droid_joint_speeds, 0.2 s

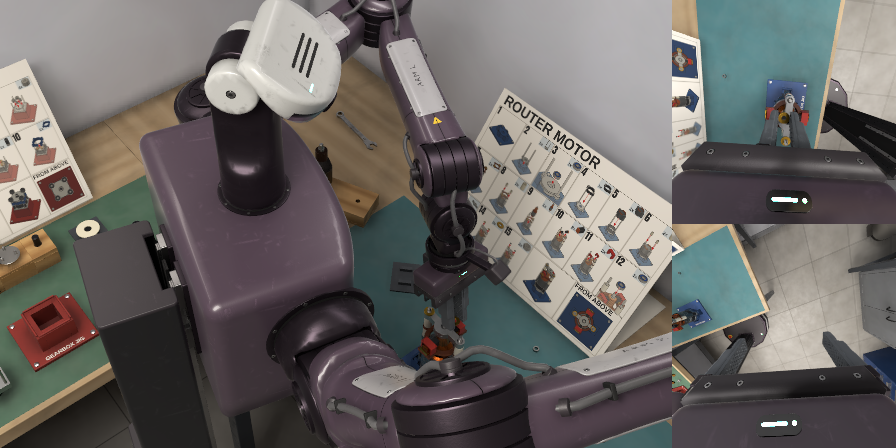R joints 4 141 -7 97 -81 50 96, 368 -492 458, 0 0 -100, 0 -100 0, 110. L joints 100 22 -104 122 -66 -3 -64, 344 -16 194, 6 -20 -98, -96 -28 0, 16. Torso joints 855. Base. Camera -113 -636 1269, 25 61 -75, 92 -39 0

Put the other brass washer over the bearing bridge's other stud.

[0.00, 0.00, 0.00, 0.00, 0.00, 0.00, 0.00, 0.00, -0.04, -0.26, 0.04, -0.15, -0.01, -0.05, 0.11, 1.00, 0.000, 0.000, 0.000, 0.00]
